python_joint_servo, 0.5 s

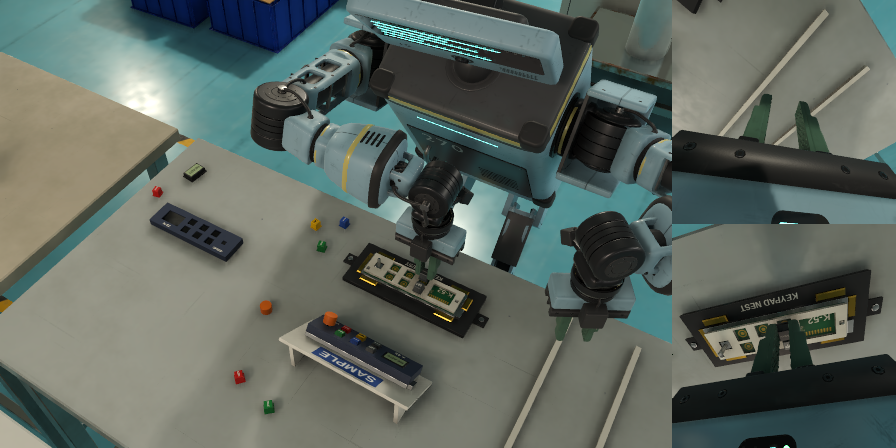R joints 137 3 -93 99 104 -86 94, 409 66 54, 0 0 -100, 0 100 0, 13. L joints 148 65 -95 112 -74 102 -103, 453 339 129, -1 0 -100, -49 87 0, 30. Torso joints 315. Base. Camera 1125 365 1042, -55 -38 -75, -54 84 -3
right.servo_j([2.391, 0.059, -1.623, 1.720, 1.807, -1.503, 1.642])
right.gripper.move(0.013)
left.servo_j([2.579, 1.136, -1.666, 1.951, -1.285, 1.782, -1.791])
left.gripper.move(0.030)
torso.move(0.315)
base.move(0.000, 0.000, 0.000)

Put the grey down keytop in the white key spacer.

right.servo_j([2.371, 0.061, -1.634, 1.723, 1.787, -1.487, 1.635])
right.gripper.move(0.008)
